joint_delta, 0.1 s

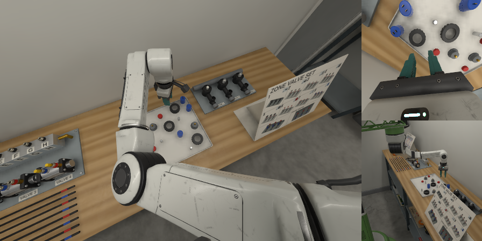R joints -59 57 84 89 -57 -94 -77, 802 74 116, 0 0 -100, -77 64 0, 34. Torso joints 593. Base. Head -28 68. Camera 493 168 629, 33 -18 -93, -47 -88 0

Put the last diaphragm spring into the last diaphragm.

R453514496465488514533500 B500500500 E500499
